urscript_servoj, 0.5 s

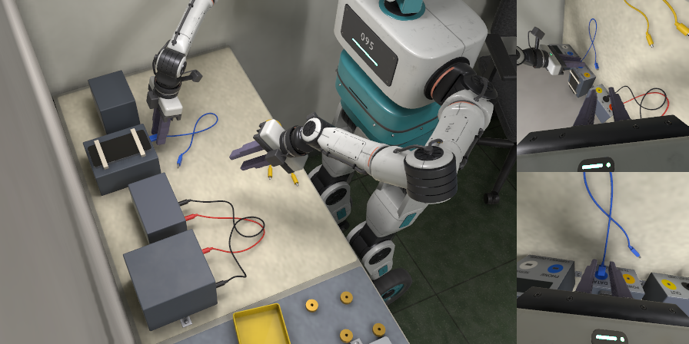R joints 84 42 -102 81 77 -64 48, 587 -272 51, 24 -2 -97, 7 100 0, 30. L joints 112 33 -125 123 -136 31 -20, 469 -4 179, 46 -54 -71, -45 54 -71, 30. Torso joints 392. Base. Camera 874 779 1354, -29 -50 -81, -88 48 2
servoj([1.4732, 0.7380, -1.7825, 1.4202, 1.3490, -1.1187, 0.8357]) # right
rq_move(196) # right
servoj([1.9552, 0.5736, -2.1859, 2.1549, -2.3681, 0.5446, -0.3455]) # left
rq_move(196) # left
set_torso([0.392])
set_base([0.000, 0.000, 0.0000])

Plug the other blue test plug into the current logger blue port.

servoj([1.5395, 0.8060, -1.7895, 1.5510, 1.4408, -1.0971, 0.5029]) # right
servoj([1.9751, 0.5802, -2.1935, 2.1615, -2.3463, 0.5384, -0.3575]) # left
set_torso([0.388])
set_base([0.000, 0.000, 0.0003])
